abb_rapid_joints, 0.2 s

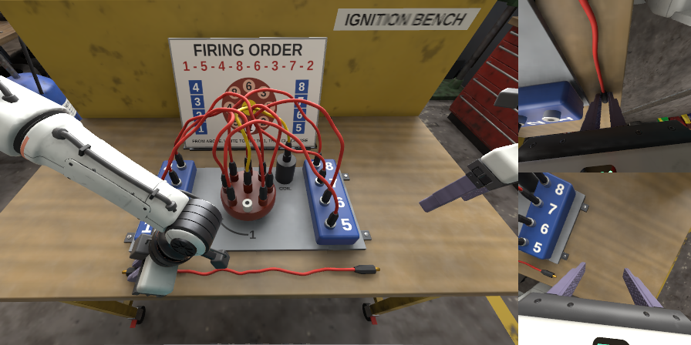R joints 101 88 -97 120 90 -84 16, 388 -393 117, 16 5 -99, 28 -96 -1, 90. L joints 101 18 -130 128 88 -93 18, 274 254 19, -1 64 -77, -100 -2 0, 16. Torso joints 377. Base. Head 0 50. Camera 147 0 491, 64 0 -77, 0 -100 0
T_ROB_R: MoveAbsJ [100.7,87.7,-96.8,120.1,89.9,-83.6,16.5], vmax, fine, tool0;
T_ROB_R: g_MoveTo 90.3;
T_ROB_L: MoveAbsJ [100.5,18.1,-129.8,127.7,88.4,-92.8,18.2], vmax, fine, tool0;
T_ROB_L: g_MoveTo 16.2;
Set_torso [376.6];
Set_base [0.0,0.0,0.0];
Set_head [0.0,50.1];

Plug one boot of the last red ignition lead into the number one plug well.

T_ROB_L: MoveAbsJ [102.1,19.2,-128.8,129.0,89.5,-93.2,17.7], vmax, fine, tool0;
T_ROB_L: g_MoveTo 0.0;
